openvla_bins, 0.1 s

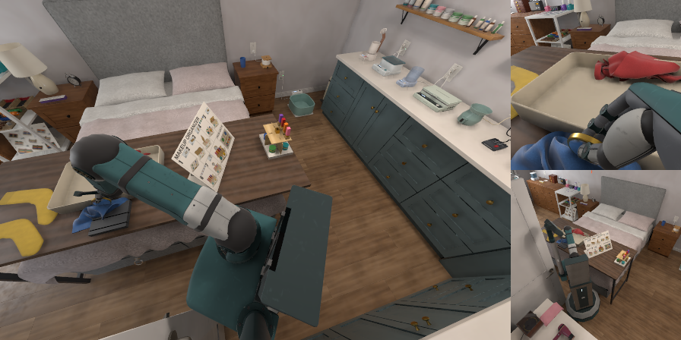R -718 131 780, -61 70 38, -38 -68 63, 4, tips 15 34 124, 21 53 125, 4 54 126. Base. Head -70 55. Camera 1648, 0 -57 -82

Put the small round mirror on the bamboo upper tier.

128 125 124 128 128 128 0 128 128 128 128 128 128 128 128 128 128 128 128 128 128
